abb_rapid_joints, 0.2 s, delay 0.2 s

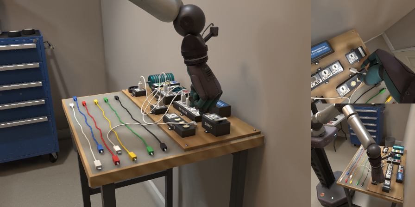R joints 6 65 -29 63 34 48 26, 661 -194 904, -10 47 -87, 44 -77 -47, 8, tips 15 30 124, 15 63 125, 7 43 74, -10 40 66, -22 39 60. Torso joints 751. Base. Camera 265 -842 1190, 36 87 -34, 92 -39 -2
MoveAbsJ [5.9,64.6,-29.3,63.3,34.2,47.8,26.5], vmax, fine, tool0;
g_MoveTo 7.7;
Set_thumb [15.1,30.5,124.4];
Set_index [15.2,63.0,125.5];
Set_middle [6.6,43.4,74.0];
Set_ring [-9.9,40.1,65.8];
Set_little [-21.7,38.8,59.5];
Set_torso [751.5];
Set_base [0.0,0.0,0.0];

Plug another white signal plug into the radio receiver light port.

MoveAbsJ [9.0,66.2,-26.1,64.8,40.0,44.3,30.1], vmax, fine, tool0;
g_MoveTo 7.8;
Set_thumb [15.2,31.1,124.5];
Set_index [15.3,63.3,125.8];
Set_middle [6.5,43.7,73.8];
Set_ring [-10.0,40.0,65.8];
Set_little [-21.2,39.7,58.9];
